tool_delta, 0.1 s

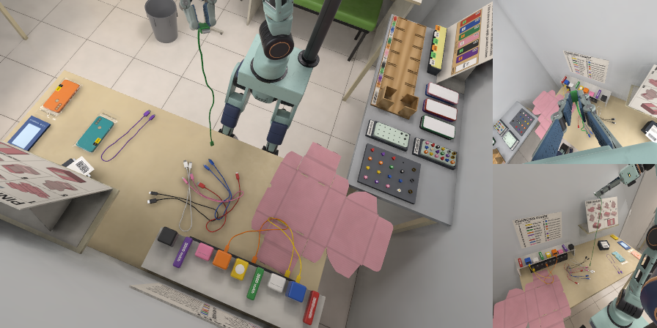R -41 335 395, 25 68 -69, -94 0 -34, 15. Base. Camera 1105, 9 92 38, 100 -10 0

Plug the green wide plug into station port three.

R500500500500500500486 B500500500
